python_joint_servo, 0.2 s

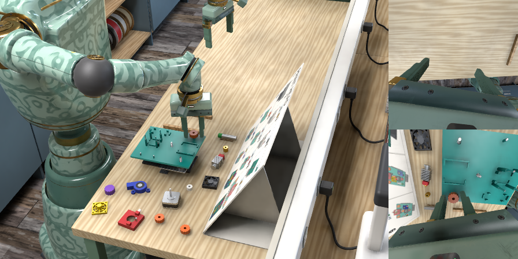R joints 100 22 -113 91 117 -81 162, 488 -99 75, 0 0 -100, -95 -31 0, 33. L joints 95 65 -92 113 121 -105 65, 432 317 151, 1 0 -100, -29 -96 0, 110. Torso joints 357. Base. Camera 973 -1252 1055, -31 73 -61, 94 34 -6
right.servo_j([1.753, 0.389, -1.978, 1.594, 2.035, -1.409, 2.833])
right.gripper.move(0.033)
left.servo_j([1.662, 1.132, -1.612, 1.973, 2.118, -1.839, 1.127])
left.gripper.move(0.110)
torso.move(0.357)
base.move(0.000, 0.000, 0.000)

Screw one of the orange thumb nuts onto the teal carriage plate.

right.servo_j([1.754, 0.392, -1.979, 1.600, 2.031, -1.407, 2.837])
